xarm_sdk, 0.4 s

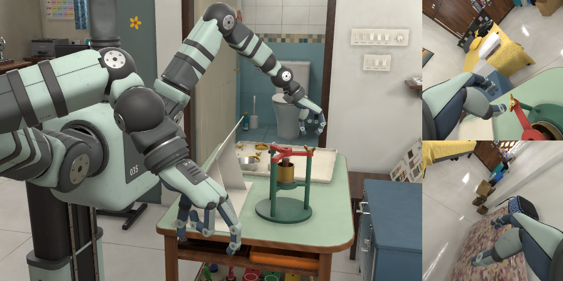R 421 -330 356, 2 0 -100, 98 -18 2, 74, tips 13 -4 105, 20 83 105, 5 83 105, -8 34 55. L 422 558 280, 1 0 -100, -91 -41 -1, 29, tips 13 -18 104, 20 -60 105, 5 -60 105, -8 -33 56. Base. Camera 644 -878 678, -35 89 -29, 93 36 0
right.set_servo_cartesian([421.5, -329.8, 356.0, 179.1, -0.4, 79.9])
right.set_gripper_position(783)
right.move_thumb(12.8, -3.8, 104.6)
right.move_index(20.1, 82.8, 105.1)
right.move_middle(5.3, 83.3, 104.9)
right.move_ring(-8.5, 33.9, 55.3)
left.set_servo_cartesian([422.3, 558.1, 280.1, -179.6, -0.3, -65.5])
left.set_gripper_position(304)
left.move_thumb(12.5, -18.4, 104.4)
left.move_index(19.8, -60.1, 105.1)
left.move_middle(5.3, -59.6, 104.9)
left.move_ring(-8.3, -33.4, 55.6)
base.move(0.0, 0.0, 0.0)

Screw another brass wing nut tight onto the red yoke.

right.set_servo_cartesian([421.9, -330.0, 355.5, 179.2, -0.5, 79.9])
left.set_servo_cartesian([422.8, 557.2, 315.8, -180.1, -0.5, -65.6])
left.set_gripper_position(295)
left.move_thumb(12.4, -18.6, 104.0)
left.move_index(19.8, -60.0, 105.0)
left.move_middle(5.2, -58.9, 105.3)
left.move_ring(-8.3, -33.8, 55.9)
base.move(-0.1, 0.1, 0.0)
